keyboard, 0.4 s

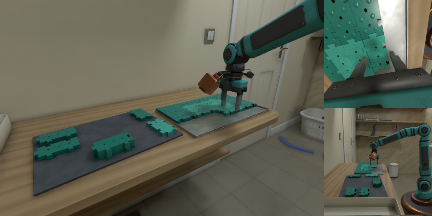R 302 280 737, 0 100 0, 51 0 -86, 65. Camera 316, -1 36 93, 100 2 0

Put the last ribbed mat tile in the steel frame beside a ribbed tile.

> a47 r24 s23 e13
